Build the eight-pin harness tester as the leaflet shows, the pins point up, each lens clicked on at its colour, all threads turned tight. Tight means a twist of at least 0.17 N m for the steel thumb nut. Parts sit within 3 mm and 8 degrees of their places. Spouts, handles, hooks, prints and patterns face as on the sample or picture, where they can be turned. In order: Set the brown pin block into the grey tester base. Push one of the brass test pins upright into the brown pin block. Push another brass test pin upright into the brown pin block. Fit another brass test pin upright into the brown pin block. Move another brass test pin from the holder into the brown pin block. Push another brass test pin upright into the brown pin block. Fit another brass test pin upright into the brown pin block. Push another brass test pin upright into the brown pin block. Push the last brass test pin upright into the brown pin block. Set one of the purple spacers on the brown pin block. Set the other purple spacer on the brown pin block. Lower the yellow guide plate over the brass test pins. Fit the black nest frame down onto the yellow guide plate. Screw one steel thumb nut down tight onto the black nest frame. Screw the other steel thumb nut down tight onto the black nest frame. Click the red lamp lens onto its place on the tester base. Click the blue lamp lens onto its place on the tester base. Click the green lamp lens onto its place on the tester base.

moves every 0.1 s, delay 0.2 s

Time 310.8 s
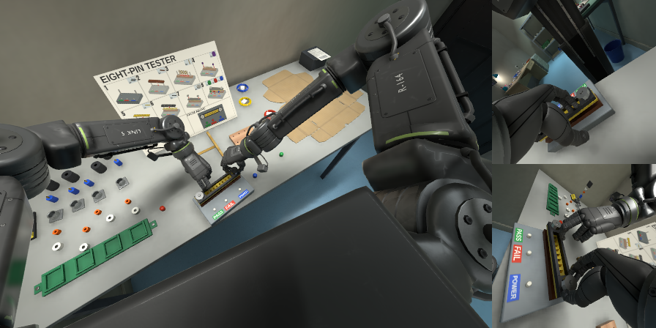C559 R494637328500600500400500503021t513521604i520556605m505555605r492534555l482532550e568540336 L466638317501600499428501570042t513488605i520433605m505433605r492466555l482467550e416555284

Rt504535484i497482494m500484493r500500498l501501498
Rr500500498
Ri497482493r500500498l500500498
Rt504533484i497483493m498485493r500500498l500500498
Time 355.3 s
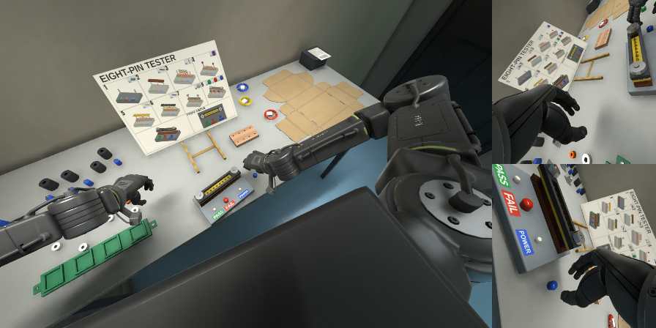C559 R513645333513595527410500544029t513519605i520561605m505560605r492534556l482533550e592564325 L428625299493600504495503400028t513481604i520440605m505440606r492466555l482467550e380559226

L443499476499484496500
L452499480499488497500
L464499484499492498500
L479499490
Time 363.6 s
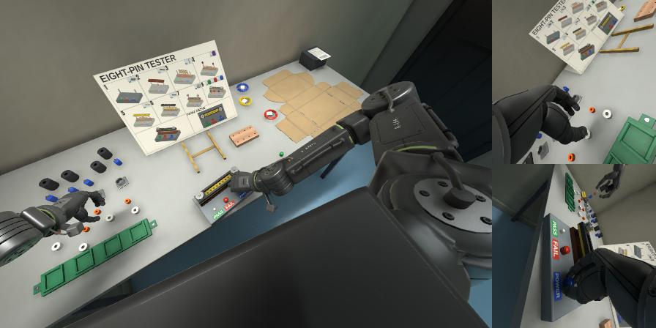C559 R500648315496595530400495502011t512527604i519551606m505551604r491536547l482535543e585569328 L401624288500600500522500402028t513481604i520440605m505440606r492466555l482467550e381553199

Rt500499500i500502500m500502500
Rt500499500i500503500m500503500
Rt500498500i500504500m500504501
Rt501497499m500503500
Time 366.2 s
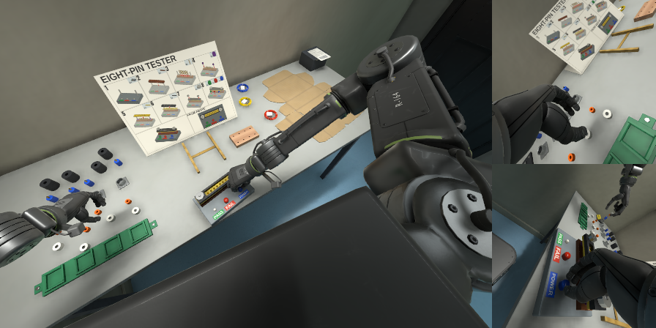C559 R499645315497600509404500472008t513528604i520550606m506549606r492534555l482532550e575552334 L401625288500600500522500402028t513481604i520440605m505440606r492466555l482467550e381554199

Rt502521492i498489496m499490495r500500497l501500498
R501501500t503525489i498487495m499488494
R501504499t502518491i499491496m499493496l501500498
R500507500t502513494i499494497m500496498r500500498l501500498
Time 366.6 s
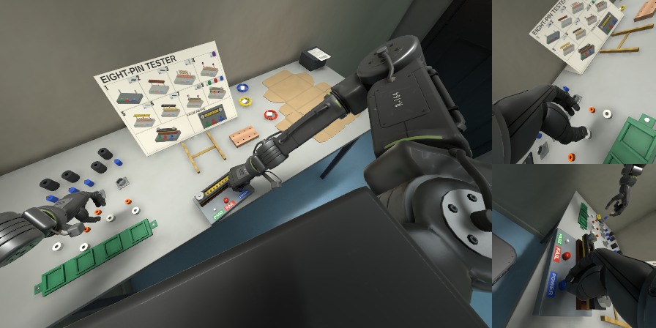C559 R499645315497600509404500472000t513536603i519543604m505542603r492534554l482533549e575552334 L401625288500600500522500402028t513481604i520440605m505440606r492466555l482467550e381554199

R500509499t501509496i499496498m500498499r500500498
R500511500t501506498i499498499m501500500r500500498l500500498
R500512500t501503499i499499500m500501501r500500498l500500498
R500514500t501501500i499500500m500501501r500500498
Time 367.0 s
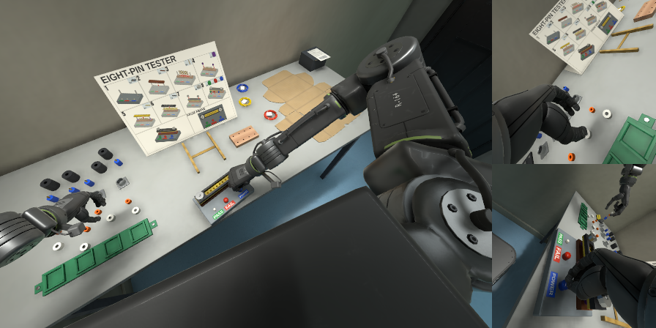C559 R499646316497600509404500472000t513538602i520543604m505542603r492534551l483533547e575552335 L401625288500600500522500402028t513481604i520440605m505440606r492466555l482467550e381554199

R500516500r500500498l500501498
R501517501t502505499i500498499m500499499r500501498
R500500501t502509497i500496498m500497498
R499501501l500501499
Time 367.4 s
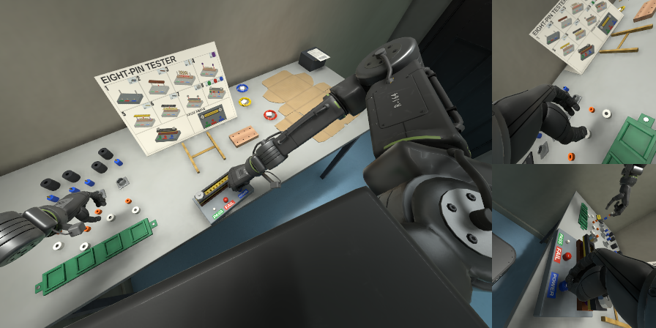C559 R499646316497600509404500472000t511537601i519543604m505543604r492533549l482533545e574553336 L401625288500600501522501402028t513481604i520440605m505440606r492466555l482467550e381554200

R499501501i499496499r500501499
Rt501509497
Rl500501499
R500501499r499501499
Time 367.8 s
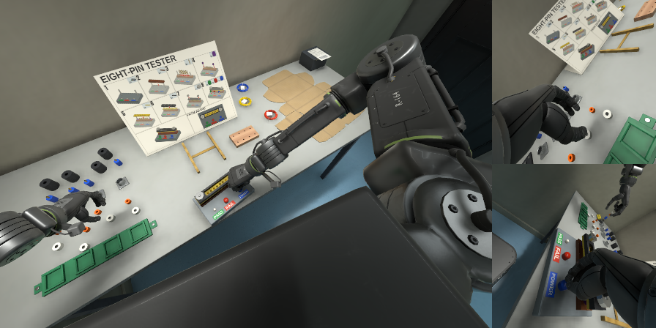C559 R499645315497600509404500472000t513537602i520544604m505542603r492535548l482534543e575552334 L401625288500600500522500402028t513481604i520440605m505440606r492466555l482467550e381554199

R500500499
R501499500
Rt500490502i501506501m500508502r500498506l501498505
R502501499t499485503i501512501m501513503
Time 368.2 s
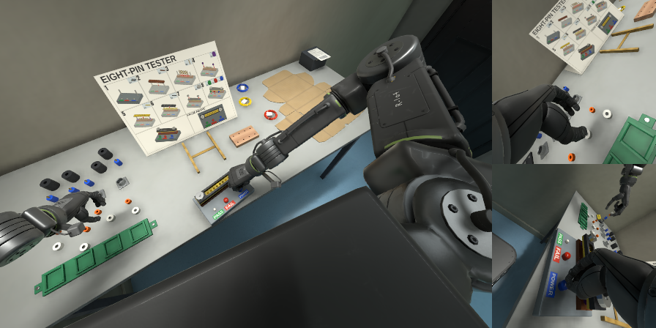C559 R499645316497600509404500472000t513538602i519544604m505542603r491536547l482535543e575552335 L401625288500600500522500402028t513481604i520440605m505440606r492466555l482467550e381554199

R502502498501501500500t499485502m500513502
R502503497503505501500m500508501 L501500499
R501504497507510501500t500496500r500500502l500500501
R501505498510514501500l500500501
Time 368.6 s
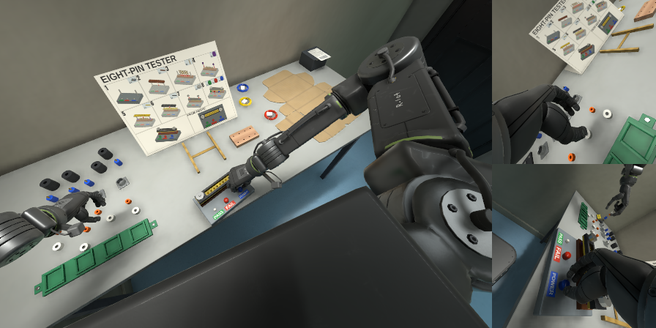C559 R500646315497600509404500472017t512525605i520554605m506555605r491534553l482533547e576552334 L401625288500600500522500402028t513481604i520440605m505440606r492466555l482467550e382554199

R502506498512516501500l500500501
R501506498513517502500r500500502l500500501
R501506498512517502500l500500501
R500504499509512502500l500500501
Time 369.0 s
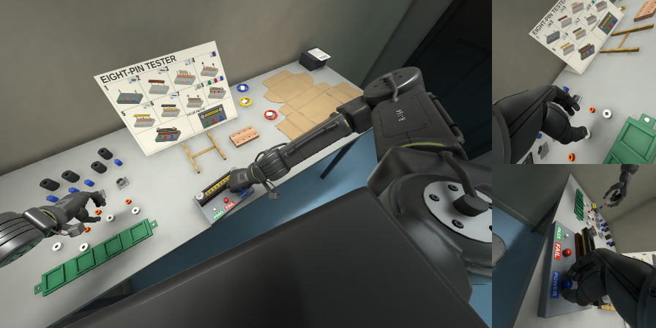C559 R500647315499598520401501488021t512522605i520556605m506556605r491534554l482533549e583563330 L401625288500600500522500402028t513481604i520440605m505440606r492466555l482467550e381554199

hold
R501501500502502501500
R501501500
Ri499502500
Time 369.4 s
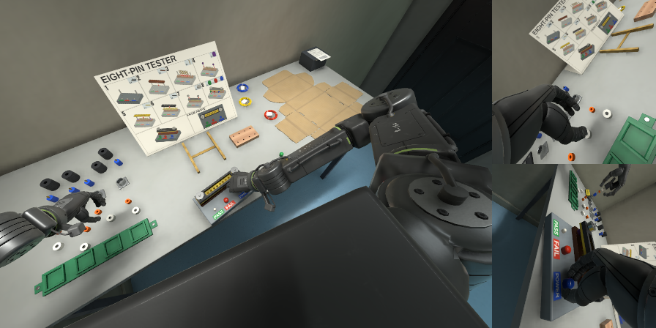C559 R500648315500595530400500501021t512522605i520555605m506556605r491534556l482533550e585572327 L401625288500600500522500402028t513481604i520440605m505440606r492466555l482467550e381554199

Rt500503500i500498500m500497500
Rt500505500i500496500m500495500
Rt500505500m500495500
Rt500505500i500495500m500495500
Rt500500499i500495500m500495500
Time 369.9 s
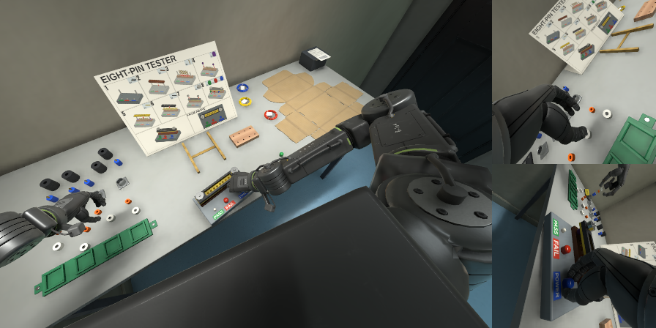C559 R500648315500595530400499501017t512524605i520554605m506554605r491534556l482533550e586572326 L401625288500600500522500402028t513481604i520440605m505440606r492466555l482467550e381554199

Ri500495500m500495500
Rt500505499i500499499m500499499
Rt501507499m500499499r500500498l501500499
hold
R502500499t501505499l500500498
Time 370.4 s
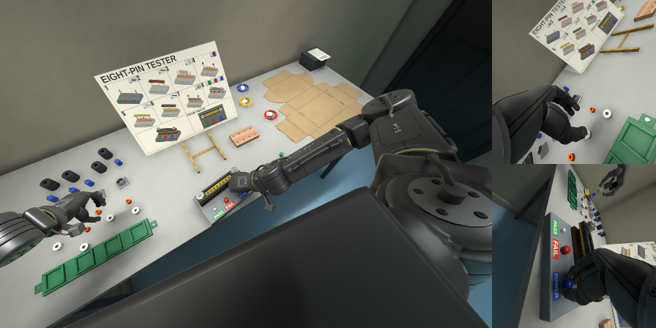C559 R500648315500595530400499501013t512524604i520550606m506549606r491534556l482533550e586572326 L401625288500600500522500402028t513481604i520440605m505440606r492466555l482467550e382554199

R501499499t500505499r500501498
R501498499t500504499l500500499
R501497499
hold
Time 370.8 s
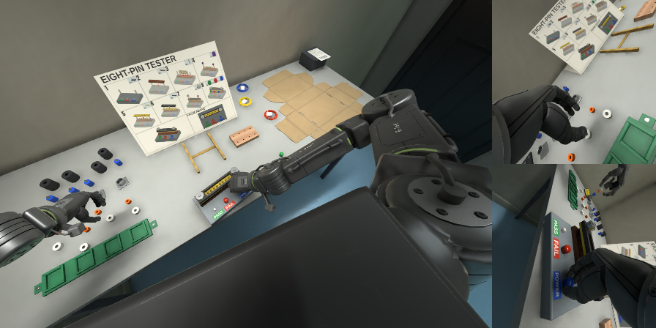C559 R500648315500595530400499501012t513526605i520552605m506551606r491534553l482533548e586572326 L401625288500600500522500402028t513481604i520440605m505440606r492466555l482467550e381554199

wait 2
Rt500502500m500498499
Rt500499500i500499500m500499500
Ri500501500m500501500
Rt500498500i500502500m500502500
Rt500498500i500503500m500503500
Rt500497500i500503500m500503500
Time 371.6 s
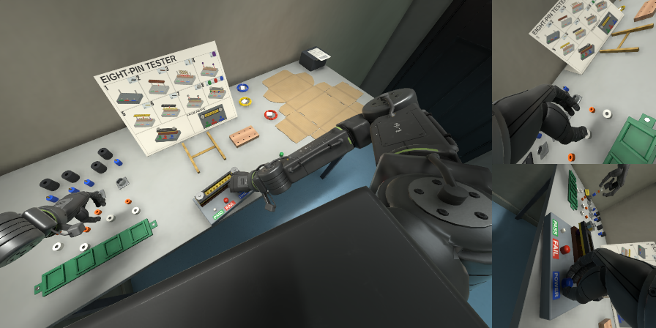C559 R500648315500595530400499501015t513525605i521553605m506552606r491534553l482533548e586572326 L401625288500600500522500402028t513481604i520440605m505440606r492466555l482467550e381554199

Rt500493500i500508500m500509500r500500501l500500501
Ri500505500m500507499r500500502
hold
Rl500500501
Rm499500500r500500501l500500501
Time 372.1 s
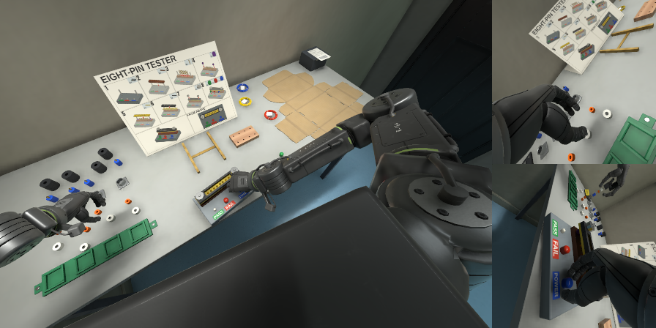C559 R500648315500595530400500501027t512519605i521560605m506559606r492534554l482533548e586572326 L401625288500600500522500402028t513481604i520440605m505440606r492466555l482467550e381554199

hold
R501494499
R501484500i499501500l501500501
R507473506500502500500
R516466516500505500500
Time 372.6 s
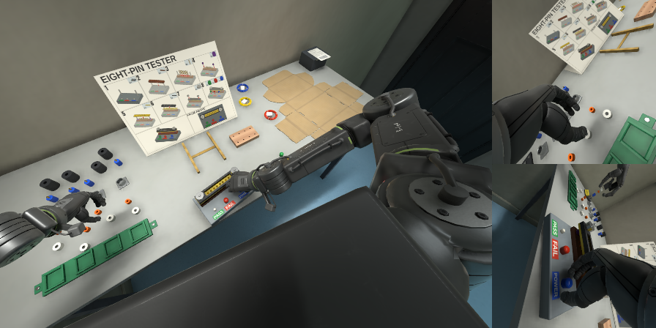C559 R500647315500595530400500501030t512518605i521560605m505561605r492534555l482533549e586572326 L401625288500600500522500402028t513481604i520440605m505440606r492466555l482467550e381554199

R528467527500508500500e532467488
R537473536500510500500
R542481541500512500500
R544489543500513500500
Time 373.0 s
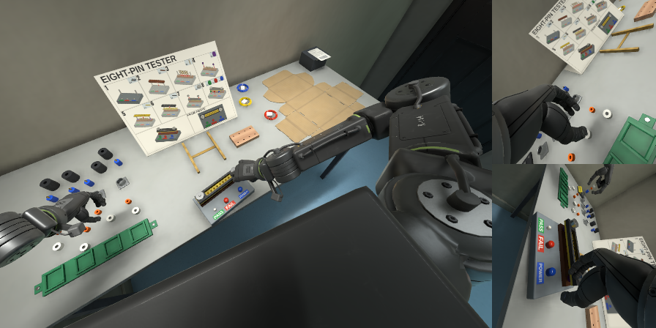C559 R506636321502595530400500507031t512518605i520561605m505560605r492534555l482533550e593564325 L401625288500600500522500402028t513481604i520440605m505440606r492466555l482467550e381554199

R544494544500514500500
R544498545500514500500
R544503545500514500500
R545508545500514500500
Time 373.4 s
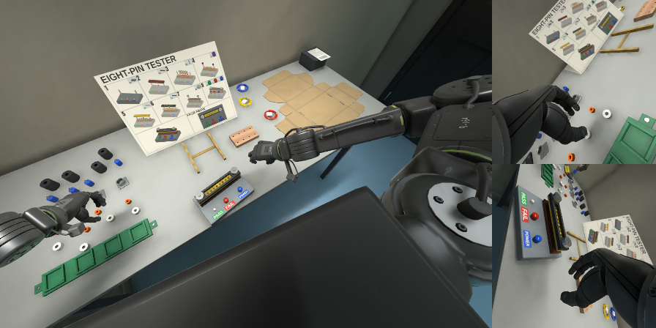C559 R520633336506596529403499522031t512517605i520561605m505560605r492534555l482533550e606556316 L401625288500600500522500402028t513481604i520440605m505440606r492466555l482467550e381554199

R543514542501513500500
R539521539501511499500
R531526530501508499500
R520528519500505499500
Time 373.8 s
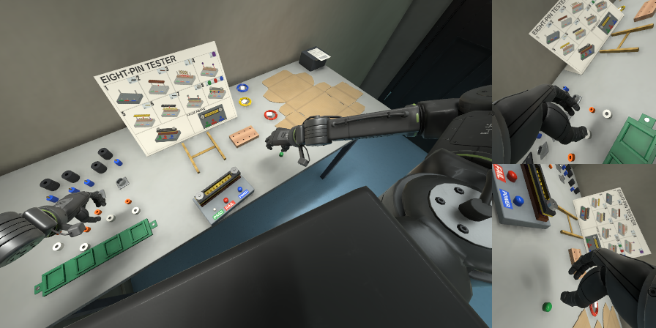C559 R535636352510596527407499537031t512517605i520561605m505560605r492534555l482533550e612555309 L401625288500600500522500402028t513481604i520440605m505440606r492466555l482467550e381554199

R510522509500503500500
R503513503e494503507
R501504500
hold
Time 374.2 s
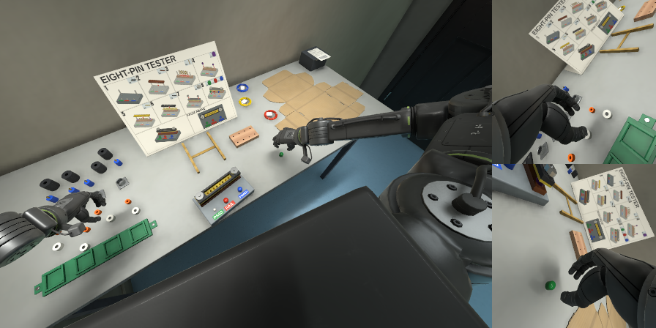C559 R542645359512596526410500543031t512517605i520561605m505560605r492534555l482533550e610557310 L401625288500600500522500402028t513481604i520440605m505440606r492466555l482467550e381554199

hold
hold
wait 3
R500506499
R500513498
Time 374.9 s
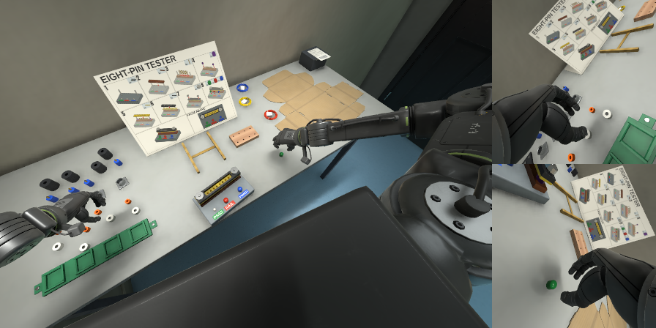C559 R542645359512596527410500543031t512517605i520561605m505560605r492534555l482533550e610556311 L401625288500600500522500402028t513481604i520440605m505440606r492466555l482467550e381554199

R500521498
R500524498
R501522498
R500518498
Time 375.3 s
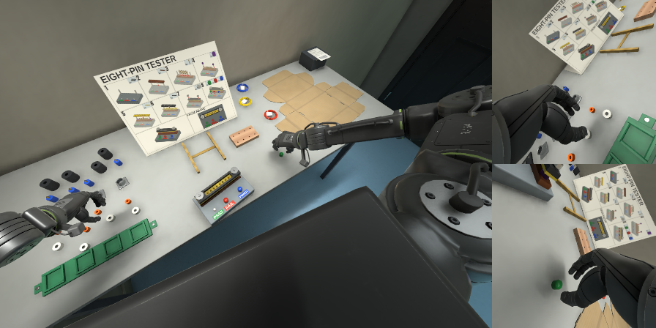C559 R542650358512596527410500543031t512517605i520561605m505560605r492534555l482533550e609558312 L401625288500600500522500402028t513481604i520440605m505440606r492466555l482467550e381554199

R501511499
hold
hold
hold
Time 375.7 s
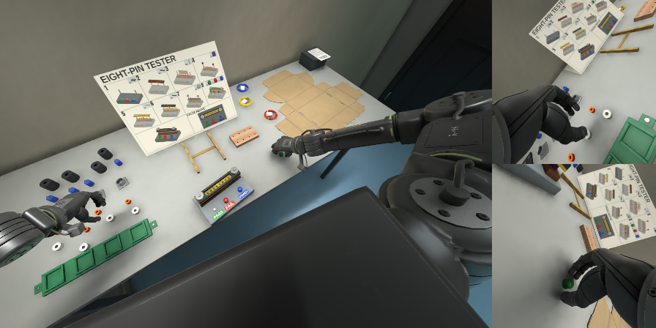C559 R542656358512596527410500543030t512517605i519561605m505560605r492534555l482533550e607562313 L401625288500600500522500402028t513481604i520440605m505440606r492466555l482467550e381554199

Ri501500500
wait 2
R501501499t500506500i500496501m500495500
hold
Rt500506500i500495500m500495500
Rt500506500i500493500m500495500
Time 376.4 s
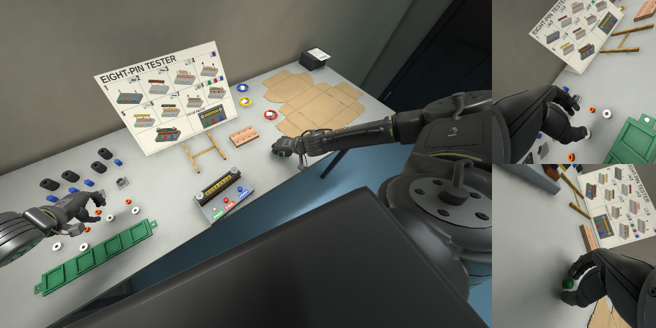C559 R542656358512596527410499543027t512520605i520560606m505558606r492534555l482533550e607563313 L401625288500600500522500402028t513481604i520440605m505440606r492466555l482467550e381554199

Rt500505500i500492499m500495500
Rt500505500m500495500
Rt500506499i500492499m500494499
Rt500501500m500499500
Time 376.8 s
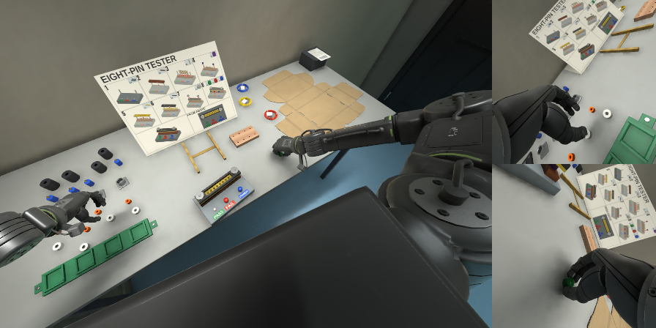C559 R542656358512596527410499543015t513526605i520555606m505552606r492534555l482533550e607563313 L401625288500600500522500402028t513481604i520440605m505440606r492466555l482467550e381554199

Rt500504499i500498499m500498499
Rt501510497i500497498m500496498r500500499l500500499
Rt502515495i499495498m500494497r500500497l500500498
Rt502516495i499493498m500493497
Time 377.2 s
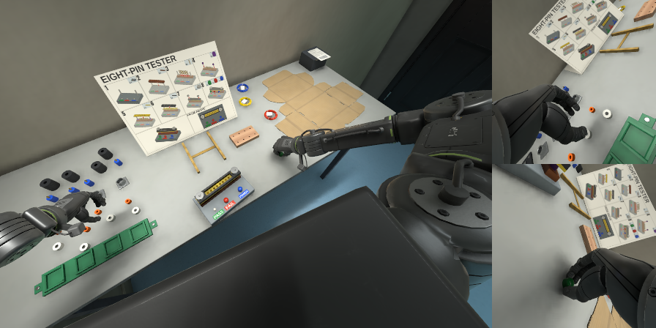C559 R542656358512596527410499543013t512526605i520552606m505551606r492534555l482533550e607562313 L401625288500600500522500402028t513481604i520440605m505440606r492466555l482467550e381554199

R501495499t501514495l501500498
R501484499r500500498l501500498
R496471495500499500500t500511496i499494498m500494497r500500498
R488463486500496500500t500509498i499495499m500495498r500500498l500500498
